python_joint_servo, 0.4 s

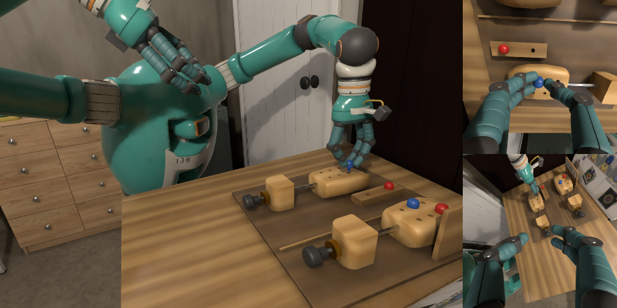R joints 118 102 -53 115 -48 70 -81, 449 -191 1130, 29 63 -72, 71 -65 -28, 36, tips 0 -27 146, 12 26 147, -12 26 146. L joints 137 47 -104 75 -63 77 -68, 598 89 915, 3 -1 -100, -47 -88 -1, 10, tips 0 14 146, 12 -11 147, -12 -14 147. Torso joints 371. Base. Camera 789 -464 1160, -66 65 -37, 72 69 -8
right.servo_j([2.054, 1.781, -0.933, 2.010, -0.842, 1.218, -1.422])
right.gripper.move(0.036)
right.move_thumb(0.000, -0.027, 0.146)
right.move_index(0.012, 0.026, 0.147)
right.move_middle(-0.012, 0.026, 0.146)
left.servo_j([2.386, 0.820, -1.824, 1.313, -1.106, 1.350, -1.179])
left.gripper.move(0.010)
left.move_thumb(0.000, 0.014, 0.146)
left.move_index(0.012, -0.011, 0.147)
left.move_middle(-0.012, -0.014, 0.147)
torso.move(0.371)
base.move(0.000, 0.000, 0.000)

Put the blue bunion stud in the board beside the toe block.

right.servo_j([2.056, 1.780, -0.932, 2.009, -0.843, 1.221, -1.420])
right.gripper.move(0.035)
right.move_index(0.012, 0.025, 0.147)
right.move_middle(-0.012, 0.025, 0.146)
left.servo_j([2.449, 0.933, -1.868, 1.578, -1.132, 1.260, -1.046])
left.gripper.move(0.000)
left.move_thumb(0.000, 0.008, 0.144)
left.move_index(0.012, -0.008, 0.145)
left.move_middle(-0.012, -0.009, 0.145)
